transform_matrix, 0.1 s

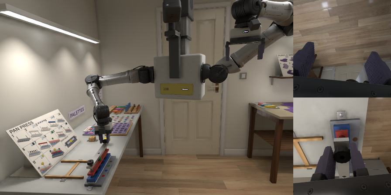R 379 -354 910, 0 0 -100, -47 88 0, 29. L 342 336 1348, 0 0 -100, 0 -100 0, 94. Base. Camera 1069 288 1333, -88 -44 -19, -44 90 -5
right matrix: -0.883 -0.469 0.001 0.379 -0.469 0.883 0.000 -0.354 -0.001 -0.001 -1.000 0.910; gripper: 0.029
left matrix: 1.000 0.001 0.000 0.342 0.001 -1.000 0.000 0.336 0.000 0.000 -1.000 1.348; gripper: 0.094
base: 0.000 0.000 0.000

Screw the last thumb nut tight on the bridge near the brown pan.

right matrix: -0.832 -0.555 0.000 0.379 -0.555 0.832 0.002 -0.355 -0.001 0.002 -1.000 0.906; gripper: 0.021
